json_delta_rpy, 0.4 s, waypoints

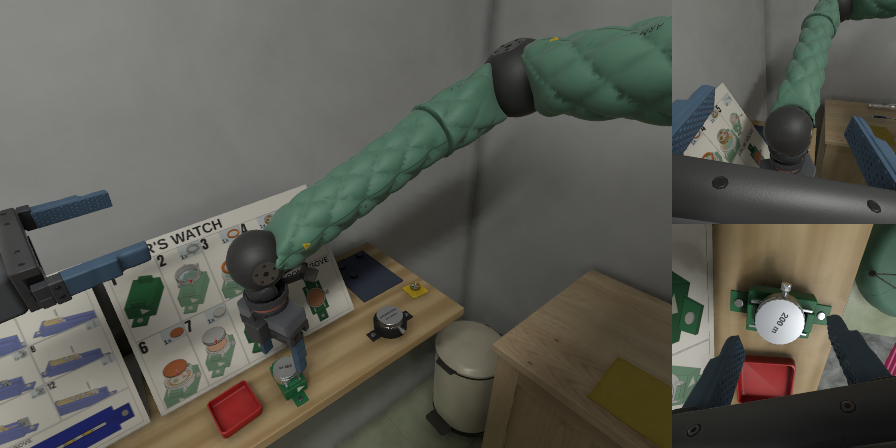R 616 149 78, 0 0 -100, -85 -52 0, 70. L 579 289 412, 33 -94 -7, -93 -31 -20, 110. Camera 162 190 588, 81 -30 -51, -41 -91 -11

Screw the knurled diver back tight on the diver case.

{"right": {"position": {"x": -44.2, "y": -6.9, "z": 66.5}, "rotation": {"roll": -0.1, "pitch": 0.1, "yaw": 0.0}}, "left": {"position": {"x": -0.7, "y": 0.1, "z": 0.2}, "rotation": {"roll": 0.1, "pitch": 0.0, "yaw": 0.0}}}
